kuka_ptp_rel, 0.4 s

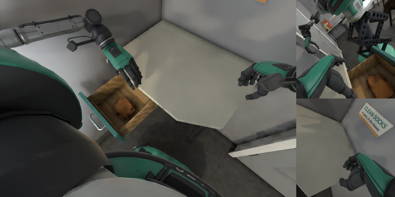R joints 96 60 -97 128 -124 55 -131, 451 -99 899, 1 1 -100, 86 51 1, 33, tips 15 23 124, 21 71 125, 4 71 125, -13 72 122, -28 73 110. L joints 15 83 -23 107 124 -79 -97, 338 304 844, -5 -14 -99, 29 95 -14, 96, tips 15 12 123, 21 -106 124, 4 -106 125, -13 -107 122, -28 -103 103. Torso joints 229. Base. Camera 121 37 1261, 38 29 -88, 50 -87 -7

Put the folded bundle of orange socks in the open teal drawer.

END
